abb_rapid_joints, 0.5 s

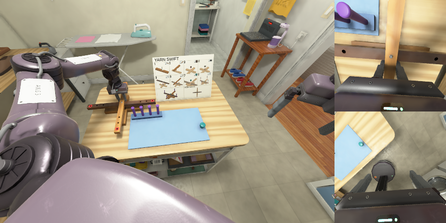R joints -32 146 54 103 -82 45 147, 454 -189 376, 0 0 -100, 0 -100 0, 110. L joints 101 66 -125 62 -69 16 -57, 476 570 75, 0 0 -100, -57 82 0, 30. Torso joints 777. Base. Head 28 51. Camera 123 38 642, 56 30 -78, 47 -88 0
T_ROB_R: MoveAbsJ [-31.8,146.4,54.0,103.2,-82.3,44.8,147.2], vmax, fine, tool0;
T_ROB_R: g_MoveTo 110.0;
T_ROB_L: MoveAbsJ [100.7,65.7,-125.5,61.9,-68.7,15.8,-57.2], vmax, fine, tool0;
T_ROB_L: g_MoveTo 29.6;
Set_torso [776.9];
Set_base [0.0,0.0,0.0];
Set_head [28.2,50.6];

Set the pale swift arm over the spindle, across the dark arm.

T_ROB_L: MoveAbsJ [99.5,65.2,-125.4,61.3,-67.7,16.2,-57.0], vmax, fine, tool0;
T_ROB_L: g_MoveTo 0.2;
Set_base [0.0,-0.1,0.0];
